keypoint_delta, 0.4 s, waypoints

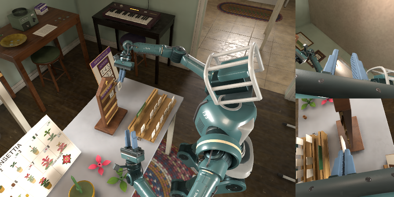R -163 887 986, -22 82 -53, -92 1 39, 3. L -79 807 547, -8 -78 62, 72 -48 -51, 30. Base. Camera 1893, 0 73 68, 100 0 0

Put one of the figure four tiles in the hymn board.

R490500499495500501503499497 L500500500
